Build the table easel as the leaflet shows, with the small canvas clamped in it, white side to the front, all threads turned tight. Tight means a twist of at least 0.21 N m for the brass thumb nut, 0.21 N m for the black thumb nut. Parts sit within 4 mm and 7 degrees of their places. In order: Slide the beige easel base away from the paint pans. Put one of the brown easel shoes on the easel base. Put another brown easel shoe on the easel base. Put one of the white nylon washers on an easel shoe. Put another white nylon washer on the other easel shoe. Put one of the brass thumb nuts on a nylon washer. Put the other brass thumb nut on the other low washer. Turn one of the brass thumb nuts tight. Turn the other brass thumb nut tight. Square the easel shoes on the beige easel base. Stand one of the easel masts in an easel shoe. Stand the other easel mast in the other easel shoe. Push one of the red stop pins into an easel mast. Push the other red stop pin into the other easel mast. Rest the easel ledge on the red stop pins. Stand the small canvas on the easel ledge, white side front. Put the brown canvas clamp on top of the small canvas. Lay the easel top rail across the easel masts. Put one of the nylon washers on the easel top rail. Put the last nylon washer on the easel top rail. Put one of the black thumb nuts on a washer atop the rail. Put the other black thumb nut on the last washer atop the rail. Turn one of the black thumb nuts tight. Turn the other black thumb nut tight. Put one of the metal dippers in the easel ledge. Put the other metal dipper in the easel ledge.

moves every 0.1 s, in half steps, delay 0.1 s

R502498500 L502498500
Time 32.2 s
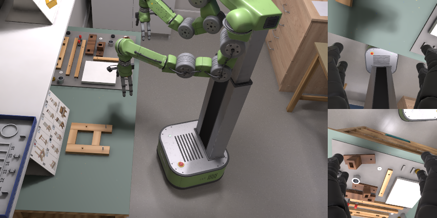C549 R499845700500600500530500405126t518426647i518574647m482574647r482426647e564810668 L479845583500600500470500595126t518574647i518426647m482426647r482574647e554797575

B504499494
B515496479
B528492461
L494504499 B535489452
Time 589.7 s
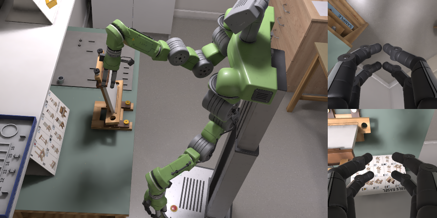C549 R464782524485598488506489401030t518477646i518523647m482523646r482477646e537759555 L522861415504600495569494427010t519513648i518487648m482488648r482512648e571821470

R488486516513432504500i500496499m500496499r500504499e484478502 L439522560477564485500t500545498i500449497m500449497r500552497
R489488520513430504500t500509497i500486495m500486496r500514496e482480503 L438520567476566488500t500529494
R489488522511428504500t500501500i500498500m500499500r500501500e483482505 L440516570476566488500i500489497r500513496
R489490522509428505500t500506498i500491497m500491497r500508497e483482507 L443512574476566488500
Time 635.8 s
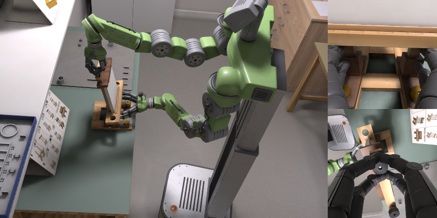C549 R449793550502600499404502526000t519493647i518500644m482510647r482501643e520756563 L475872568402521499499500600124t518570646i518430647m482430647r482570647e567828505

R504496499502560500500r500514492
R504496499500548500500
R504496499500524500500
R504496499500508500500
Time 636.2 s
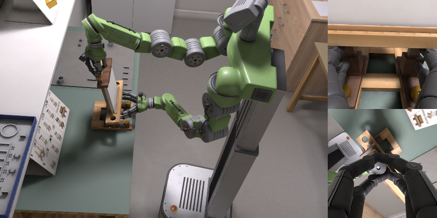C549 R449793550502600499419502559000t519491647i518500643m482511647r482502643e520757563 L475872568402521499499500600124t518570647i518430646m482430647r482570647e567828505

Lt501500500i500501501
R504500499t499512494i500490495m500481491r500509495
hold
Rt499510495i500492496m500484493r500507497
Rt499503497i500501499m500493496r500498500
Rt499494499i500511502m500503499r500488503
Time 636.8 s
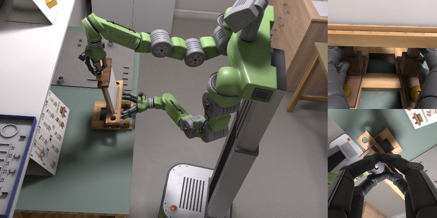C549 R449793550502600499420502560000t519492647i518502644m482510647r482500644e519757563 L476872568402520499499500600124t519570647i518430647m482430647r482570647e567828505

Rt499491500i500514503m500506500r500484503 Lt500500499
Rm500506500
Rt499492501r500485504
Rt499493501r500485504 Li500503501
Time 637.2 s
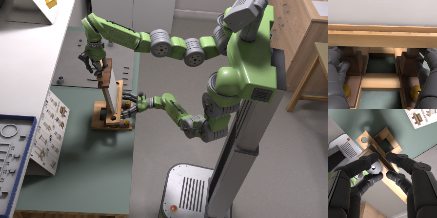C549 R448793551502600499420502560012t519486646i518515646m482515647r482493644e519757563 L476872568402520499499500600124t519569646i518429646m482430647r482570647e567828505

Rr500484504
Rt499495501r500484504 Lt500501500
Rr500484504 Li500504502
Rr500483504 Li500505502
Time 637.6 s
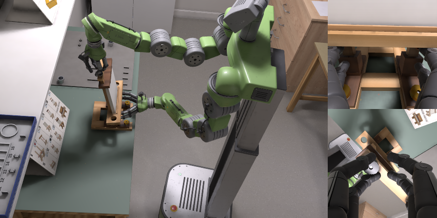C549 R449792551502600499420502560018t519482647i518516647m482516647r482489645e519756563 L476872568402520498498500600126t519570646i518428646m482430647r482570647e567828505

Rr500483504 Li500506502
Rt498499500r500483504
Rr500482504 Li500507502
Rt498500500
R509506493502500500500t499503499i500496498m500495498r500497501 Li500508502
R512508486t499507498i500491497m500490497r500506499
R514508484502476500500t499508497i500489496m500489496r500507497
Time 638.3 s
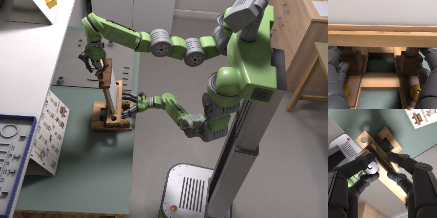C549 R449792551502600499420502560018t519481646i518516646m482516646r482487645e519756563 L476872568402520498498500600126t519571646i518428646m482430647r482570647e567828505

R510506488502434500500t499504499i500493498m500494498r500502500
R507504495500404500500t499499501i500499500m500500499r500496502 Li500508503
R506502497498390500500t499494503i500504501m500503501r500494502
R506504499498388500500t499491504i500504501m500504502r500495502
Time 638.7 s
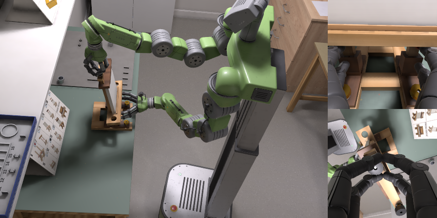C549 R450793549502600501403502525000t520495641i518508644m482508644r482492643e521755562 L476872568402520498498500600125t519571646i518430646m482430647r482570647e567828505

R506506501498388498500t499489505i500503501m500505502r500497501e502498502
R507506503498388498500t499487506i500502501r500499501
R505504503498388500500i500502501m500503501e498506502
R505504503498412500500t499494503i500490497m500491497r500511497 Li500504501
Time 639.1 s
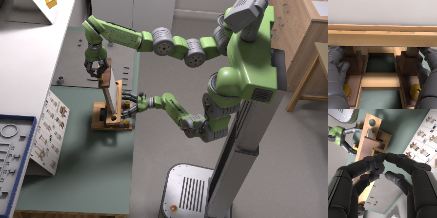C549 R450793548502600500414502448000t519497641i518512645m482513645r482485646e521752562 L476872568402520498498500600122t519571646i518432648m482430647r482570647e567828505

R504500501498456500500t500511495i500478491m500478491r500522491 Li500502501
Rt500521489i500468482m500468482r500532482 Li500501500
Rt500516491i500476486m500474485r500526485 Li500501500
Rt499515492i500475485m500475485r500528484 Li500500499
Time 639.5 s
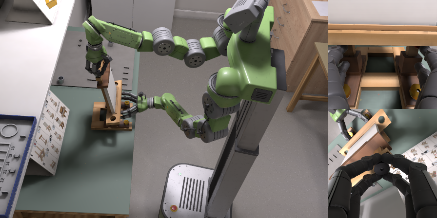C549 R450794549502600500441501419000t519493643i518505643m482504643r482493644e522753562 L476872568402520499498500600121t519570646i518433648m482430647r482570647e567828505

Rt499516492i500473484m500475485r500529483
Rt499494504i500505504m500505504r500497503 Li500499500
Rt500497504i500502504m500502504r500500503 Li500498500
R504498499t500499503i500500503m500501503r500502502
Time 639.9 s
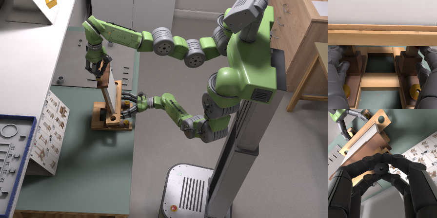C549 R450794549502600500441501419000t519493644i518506645m482505645r482492646e522753562 L475872568402521499499500600122t519570646i518433647m482430647r482570647e567828505

Rt500501502i500503501m500498501r500505500 Li500498500
R504502499502506500500t499503501
R504502499502544500500t499507497i500486494m500488494r500514493
R504502497502584500500t499514491i500473485m500475485r500525485 Li500499500
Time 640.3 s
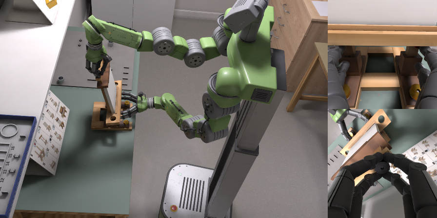C549 R450793549502600501437502422000t519495647i518510647m482507647r482493647e522752562 L475872568402521499499500600124t519570646i518431647m482430647r482570647e567828505

R502502500502606500500t499521486i500464477m500465476r500534476
R504500499502602502500t499520487i500468479m500465476r500534477e496512501
R504498499502566502500i500470480m500467478r500530480 Li500500499
R504498497500526500500
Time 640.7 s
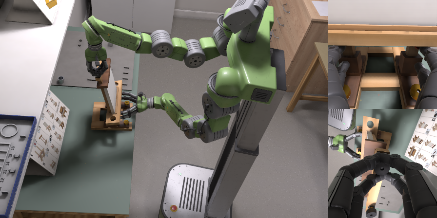C549 R450794549502600501402502481000t519494646i518500644m482506647r482499644e520756562 L475872568402521499499500600125t519570646i518430647m482430647r482570647e567828505

Rm500465476
R504498499
R506498499500506502500m500464475
R506498499502538502500m500463475e500502500 Li500500501
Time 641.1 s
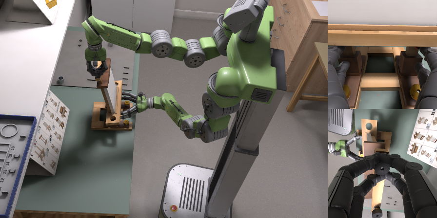C549 R450794549502600500401502486000t519492646i518501644m482507648r482499644e520756562 L475872568402521499499500600125t519571646i518430646m482430647r482570647e567828505

R504498499502568500500t499525486
R504498499500554500500e496500501
R504498499500524500500
Rt500526485
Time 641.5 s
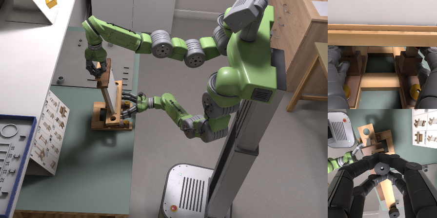C549 R450794549502600500402502519000t519491647i518500644m482510649r482502643e520756562 L475872568402521499499500600125t519571646i518429647m482430647r482570647e567828505

Rr500525482 Li500501500
Ri500473481
Rt500519490i500482488m500470482r500516489
Rt500504496i500501498m500490493r500497499 Li500501500
Rt500494499i500515502m500505498r500483503
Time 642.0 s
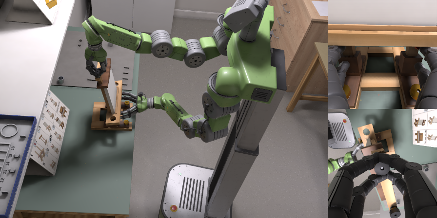C549 R450794549502600500402502519000t519491647i518500644m482510649r482502643e520756562 L475872568402521499499500600125t519571646i518430647m482430647r482570647e567828505

Rt499493500i500516503m500506498r500481504
Ri500519504r500477505
Rt499496501i500513503r500480504 Li500502501
Ri500504501r500491502 Li500501501
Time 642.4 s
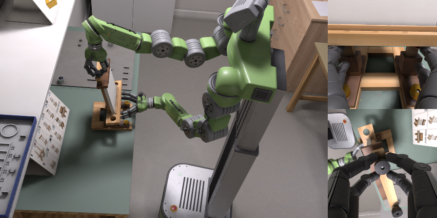C549 R450794549502600500402502520015t518485646i518516646m482516646r482485646e520756562 L475872568402521499499500600124t519571646i518430646m482430647r482570647e567828505

Rt500499500r500500501
Ri500498500r500505500 Li500499500
Rr500505499
hold
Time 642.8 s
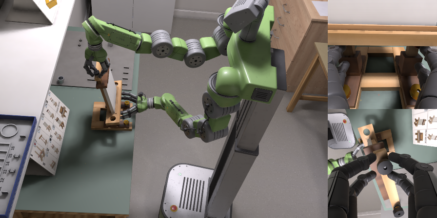C549 R450794548502600500402502520019t518483647i518518647m482517646r482482647e520756562 L475872568402521499499500600124t519571646i518430647m482430647r482570647e567828505

hold
hold
Li500500499
R504500499
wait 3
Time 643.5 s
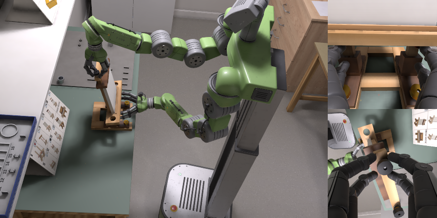C549 R450794548502600500402502520018t518483647i518517647m482517646r482483647e520756562 L475872568402521499499500600124t519571646i518430646m482430647r482570647e567828505

R502486500t500499500i500501499m500501500r500499500
R498474500
R498468498i500501500
R498470498m500501500r500499500
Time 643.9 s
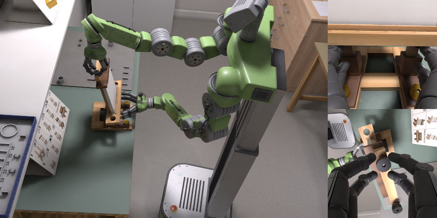C549 R449791549502600500402502520019t518482647i518518646m482517646r482483647e520754562 L475872568402521499499500600124t519571646i518430646m482430647r482570647e567828505

R500480500
hold
hold
R504498499
R504496499500498502500t500499500i500501500m500501500r500499500
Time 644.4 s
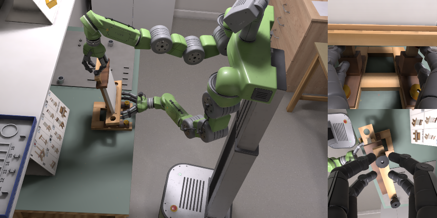C549 R448788548502600500402502520020t518482647i518518647m482518646r482482647e519750562 L475872568402521499499500600124t519571646i518430646m482430647r482570647e567828505

R502486502500488502500
R499478504500472500500
R497474507500454498500
R498474512498438500500
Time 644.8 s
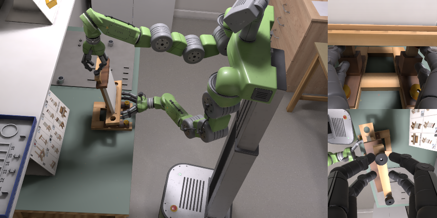C549 R448785549502600501400502506022t518481647i518519647m482519647r482481647e519748562 L475872568402521499499500600124t519571646i518430646m482430647r482570647e567828505

R498478514498430500500
R501480516498426500500e497478509
R501484518498426500500e495488509 Le498500502
R501486518498426500500e495490509 Le498502502
